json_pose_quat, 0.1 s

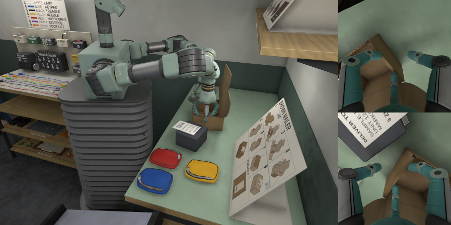R 495 -87 89, 0 0 -100, 11 99 0, 66, tips 0 -41 142, 35 21 143, -35 23 142. L 524 146 94, 1 -1 -100, 12 99 -1, 65, tips 0 40 143, 33 -21 142, -35 -22 143. Base. Camera 304 -1028 645, 1 87 -49, 100 -1 1
{"right": {"position": [0.495, -0.087, 0.089], "rotation": [0.002, 0.057, 0.998, -0.001], "gripper": 0.066, "thumb": [0.000, -0.041, 0.142], "index": [0.035, 0.021, 0.143], "middle": [-0.035, 0.023, 0.142]}, "left": {"position": [0.524, 0.146, 0.094], "rotation": [0.006, 0.059, 0.998, -0.004], "gripper": 0.065, "thumb": [0.000, 0.040, 0.143], "index": [0.033, -0.021, 0.142], "middle": [-0.035, -0.022, 0.143]}, "base": [0.000, 0.000, 0.000]}

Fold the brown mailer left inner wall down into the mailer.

{"right": {"position": [0.468, -0.088, 0.089], "rotation": [0.002, 0.096, 0.995, -0.002], "gripper": 0.063, "thumb": [0.000, -0.040, 0.142], "index": [0.035, 0.020, 0.142], "middle": [-0.033, 0.016, 0.141]}, "left": {"position": [0.513, 0.144, 0.089], "rotation": [0.002, 0.094, 0.996, -0.001], "gripper": 0.066, "thumb": [0.000, 0.040, 0.142], "index": [0.038, -0.018, 0.143], "middle": [-0.033, -0.020, 0.143]}}
